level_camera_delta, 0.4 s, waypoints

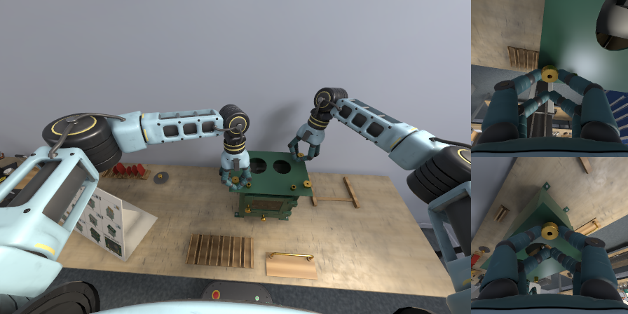R 235 484 405, -18 97 -17, 68 0 -73, 18, tips 19 -17 130, 19 18 131, -19 7 127, -19 -6 126. L 1 484 291, 3 97 -26, 99 0 12, 18, tips 19 17 130, 19 -17 131, -19 -6 127, -19 6 127. Base. Camera 785, 0 77 64, 100 0 0

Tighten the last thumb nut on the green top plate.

R496500515500618501485t500510496i500482493m500496498r500504498 L485500505500618500485t500489496i500518493m500505498r500495498 B500500500
